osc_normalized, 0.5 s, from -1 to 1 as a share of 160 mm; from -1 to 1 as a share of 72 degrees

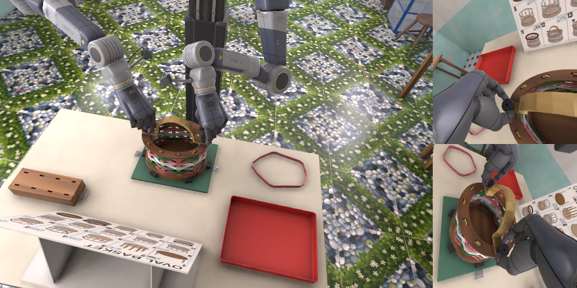R 414 -88 153, 0 0 -100, 60 80 0, 9, tips 16 30 124, 15 64 125, 7 44 64, -9 41 57, -22 41 52. L 418 95 153, 1 -1 -100, -84 -54 0, 9, tips 14 -30 124, 15 -64 125, 7 -44 64, -10 -42 57, -22 -41 52. Base. Camera 977 170 813, -63 -5 -77, -16 98 7

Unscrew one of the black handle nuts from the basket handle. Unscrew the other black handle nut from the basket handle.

[0.003, 0.001, 0.001, -0.003, -0.002, -0.554, 0.71, 0.005, -0.069, 0.014, -0.005, 0.080, 0.017, 0.000, -0.005, 0.006, 0.000, 0.000, 0.000, -0.002, 0.000, 0.008, 0.000, 0.002, 0.003, 0.000, 0.004, -0.551, 0.72, -0.018, 0.081, 0.012, -0.009, -0.066, 0.013, 0.000, 0.000, 0.010, 0.000, 0.008, 0.008, 0.000, 0.000, 0.000, 0.000, 0.000, 0.000]
